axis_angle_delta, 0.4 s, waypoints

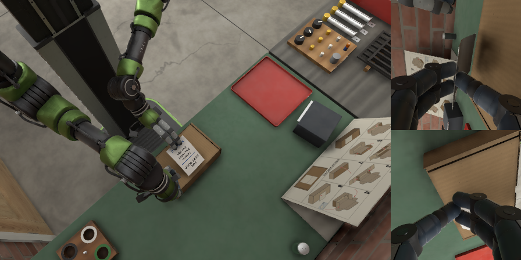R 502 -79 140, -15 29 -94, -97 17 20, 0, tips 0 -3 144, 12 5 146, -12 5 146. L 414 3 139, 96 5 -27, -27 -1 -96, 0, tips 0 6 144, 12 -6 146, -12 -6 146. Base. Camera 702 -137 989, -30 24 -92, 69 72 -4

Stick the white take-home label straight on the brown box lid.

right position: -0.8 7.3 -3.2; rotation: 0.75 0.67 0.01 5.9; thumb: 0.0 0.1 -0.1; index: 0.0 -0.1 0.0; middle: 0.0 -0.1 0.0
left position: -1.3 -0.3 -3.2; rotation: -0.08 1.00 -0.04 6.6; thumb: 0.0 -1.1 -0.5; index: 0.0 1.1 -0.5; middle: 0.0 1.1 -0.6
